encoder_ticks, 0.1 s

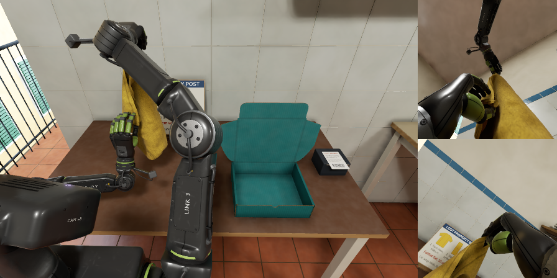R joints 144 8 -104 56 -96 59 -130, 604 -16 1363, 64 6 -76, 76 7 64, 0, tips 12 54 118, 21 53 125, 2 58 126, -12 49 122, -27 51 109. L joints 77 21 -91 96 -77 -84 111, 555 6 1139, 89 -11 44, 43 -6 -90, 30, tips 16 -26 124, 21 -70 125, 4 -72 125, -12 -72 122, -27 -73 109. Torso joints 294. Base. Camera -139 -280 1572, 80 2 -60, 2 -100 -1
3690,2145,864,2684,950,2721,565,0,12,54,118,21,53,125,2,58,126,-12,49,122,-27,51,109,2929,2288,1015,3146,1170,1092,3312,30,16,-26,124,21,-70,125,4,-72,125,-12,-72,122,-27,-73,109,294,0,0,2048

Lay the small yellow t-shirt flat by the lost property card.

3690,2144,863,2683,950,2721,565,0,21,79,100,19,32,113,5,43,119,-12,49,122,-27,51,109,2929,2289,1015,3146,1170,1092,3312,0,18,-53,114,20,-55,121,4,-64,122,-12,-66,122,-27,-68,109,294,0,0,2048
